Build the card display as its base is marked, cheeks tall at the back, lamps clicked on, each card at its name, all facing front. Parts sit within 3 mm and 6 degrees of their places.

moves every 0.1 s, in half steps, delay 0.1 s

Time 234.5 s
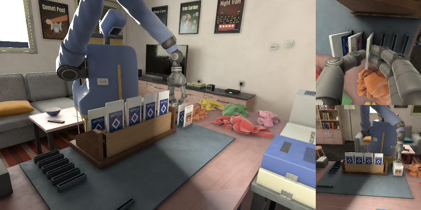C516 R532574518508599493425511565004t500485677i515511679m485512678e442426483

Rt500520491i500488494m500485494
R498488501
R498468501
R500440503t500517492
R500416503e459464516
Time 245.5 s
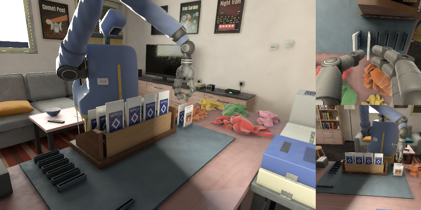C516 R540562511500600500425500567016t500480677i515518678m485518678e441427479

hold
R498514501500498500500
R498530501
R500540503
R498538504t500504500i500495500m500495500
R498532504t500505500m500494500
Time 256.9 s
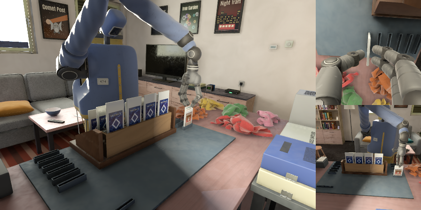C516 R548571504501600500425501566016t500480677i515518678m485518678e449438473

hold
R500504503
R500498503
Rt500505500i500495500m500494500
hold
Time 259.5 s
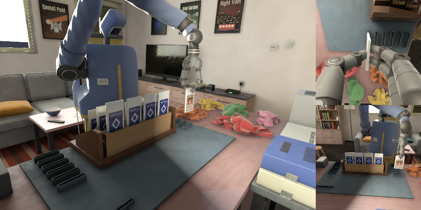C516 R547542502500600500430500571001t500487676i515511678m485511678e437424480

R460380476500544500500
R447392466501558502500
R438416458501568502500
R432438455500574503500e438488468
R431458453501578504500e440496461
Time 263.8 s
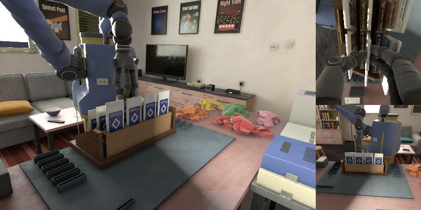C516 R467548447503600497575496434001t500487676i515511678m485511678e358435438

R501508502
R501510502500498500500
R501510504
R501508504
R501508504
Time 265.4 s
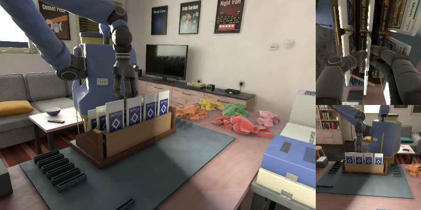C516 R467556447503600497576496435001t500487676i515511678m485511678e360439434

Rt500516493i500487494m500487495
R500498503t500508497i500494498m500494498
Rt500499500i500501500m500501500
Rt500498500i500502500m500501500
Rt500497500i500503500m500503500
Rt500497500i500503500m500503500
Rt500496500i500504500m500506500
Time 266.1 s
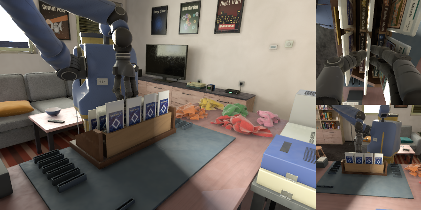C516 R467556447503600497576496435008t500484677i515514678m485514679e360439434

hold
Rm500503500
hold
Ri500501500m500500499
hold
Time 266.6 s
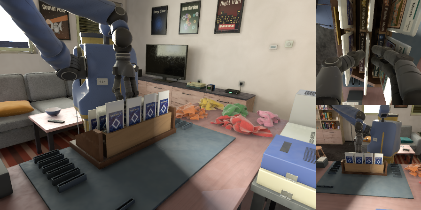C516 R467556447503600497576496435014t500481677i515517678m485518679e360439434

hold
hold
hold
hold
hold
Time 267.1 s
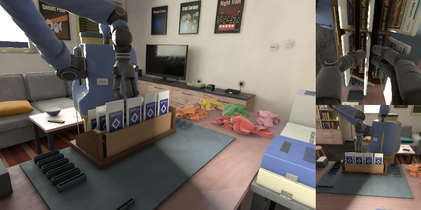C516 R467556447503600497576496435015t500481677i515518678m485518678e360439434

hold
hold
hold
hold
hold
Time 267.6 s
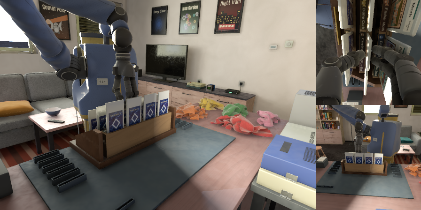C516 R467556447503600497576496435015t500481677i515518678m485518678e360439434

hold
hold
hold
hold
hold
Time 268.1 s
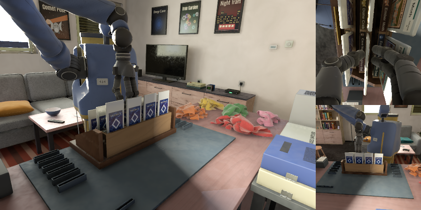C516 R467556447503600497576496435015t500481677i515518678m485518678e360439434

hold
hold
hold
hold
hold
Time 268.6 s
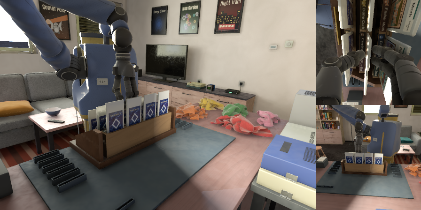C516 R467556447503600497576496435015t500481677i515518678m485518678e360439434

hold
hold
R501490504t500498500i500502500m500502500
R501482504e495490509
R500466503
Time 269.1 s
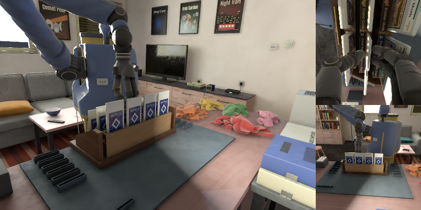C516 R467555447503600497576496435016t500480677i515518678m485519678e359438435

R500450503t500496500i500504500m500504500
R501426504t500488500i500512500m500512500
R503408503t500485500i500516500m500516500e480462539
R503398503e482456545
R501402504m500507500e486460543
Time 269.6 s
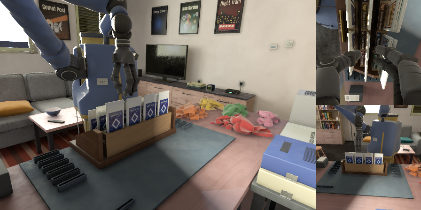C516 R467538447503600497576496435042t500467677i515531678m485531678e355430444

R501424504e490472532
R501450502
R501476502
hold
hold
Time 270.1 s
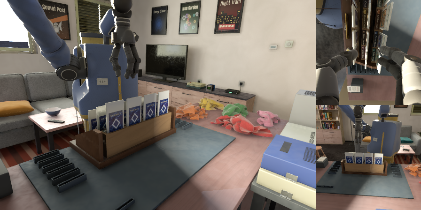C516 R467524448503600497576496435050t500463677i515536678m485535678e353425449

hold
hold
hold
R501498504
hold
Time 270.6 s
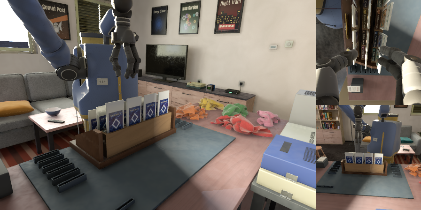C516 R467524448503600497576496435050t500463677i515536678m485535678e354425449

hold
hold
hold
hold
hold
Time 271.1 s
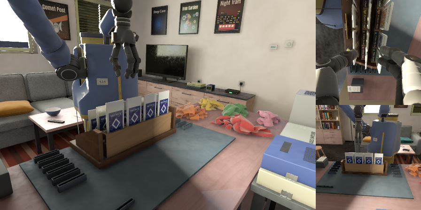C516 R467524448503600497576496435050t500463677i515536678m485535678e354425449

hold
hold
hold
hold
hold
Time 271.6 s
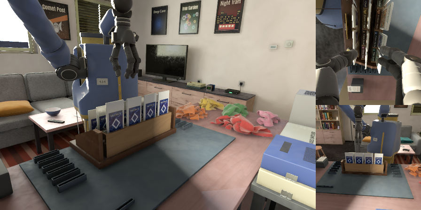C516 R467524448503600497576496435050t500463677i515536678m485535678e354425449

hold
hold
hold
hold
hold
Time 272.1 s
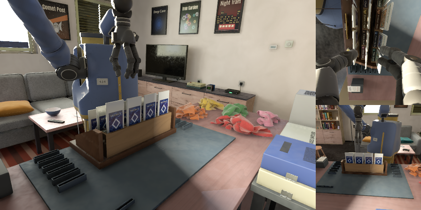C516 R467524448503600497576496435050t500463677i515536678m485535678e354425449

done
